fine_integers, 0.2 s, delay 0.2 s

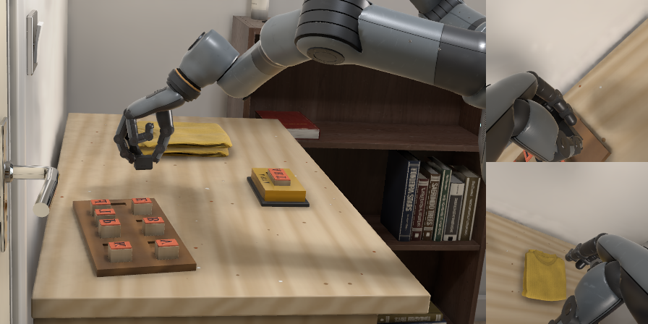R 541 -313 399, 0 0 -100, 100 0 0, 96, tips 17 -13 122, 29 106 123, 6 107 125, -18 107 121. L 713 70 100, 3 1 -100, -96 -28 -3, 20, tips 18 -27 123, 24 -58 123, 6 -69 125, -13 -40 59. Camera 210 1409 500, 22 -94 -27, -97 -25 7
54145,-31347,39884,-22216,-22211,4,9600,1684,-1269,12194,2906,10595,12350,560,10699,12462,-1797,10678,12109,71349,6973,10038,-24946,18631,-207,1965,1787,-2703,12332,2448,-5755,12327,560,-6882,12531,-1327,-4020,5883

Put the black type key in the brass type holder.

54213,-31378,39844,-22206,-22217,5,9600,1682,-1266,12195,2905,10594,12351,560,10697,12462,-1797,10676,12109,64561,-1227,10188,-24306,18968,-428,465,1686,-3798,12037,2463,-5715,12327,560,-5819,12204,-1325,-4121,5759
